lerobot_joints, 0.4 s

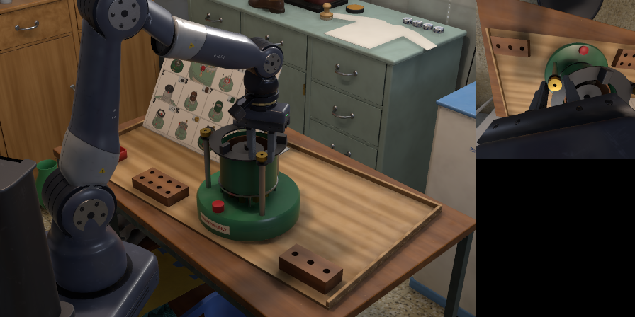R joints 39 22 91 0 67 143, 375 -258 225, 0 0 -100, 3 100 0, 32. Torso joints 505. Base. Camera -803 -616 946, 81 28 -51, 32 -95 -2
{"j1.pos": 39.3, "j2.pos": 22.1, "j3.pos": 91.0, "j4.pos": -0.1, "j5.pos": 66.9, "j6.pos": 142.6, "grip.pos": 29, "t1.pos": 505.0, "forward.pos": 0.0, "left.pos": 0.0, "turn_left.pos": 0.0}

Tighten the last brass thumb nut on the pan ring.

{"j1.pos": 39.3, "j2.pos": 22.1, "j3.pos": 91.1, "j4.pos": -0.2, "j5.pos": 66.7, "j6.pos": 90.6, "grip.pos": 29, "t1.pos": 505.0, "forward.pos": 0.0, "left.pos": -0.1, "turn_left.pos": 0.0}
